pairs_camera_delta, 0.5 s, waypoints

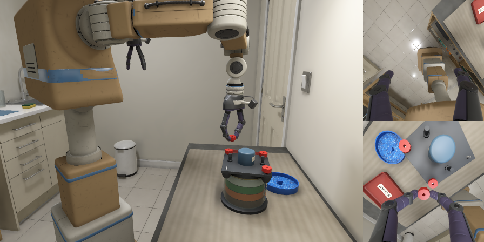R 181 52 803, 1 97 25, -81 16 -57, 21, tips 0 -18 146, 0 19 147. L -221 -260 1094, 1 97 25, 67 18 -72, 126, tips 0 75 146, 0 -74 147. Base. Camera 467, -2 -97 -25

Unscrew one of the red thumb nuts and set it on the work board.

R: position x=+17 y=+60 z=+68 rotation rx=+0.9 ry=+58.2 rz=+14.9 grip=-15 thumb thumb_x=+0 thumb_y=+3 thumb_z=-1 index index_x=+0 index_y=-5 index_z=-2 | L: position x=+0 y=+0 z=+0 rotation rx=-0.1 ry=+0.0 rz=+0.0 | base forward=+0 left=+0 turn_left=+0.0
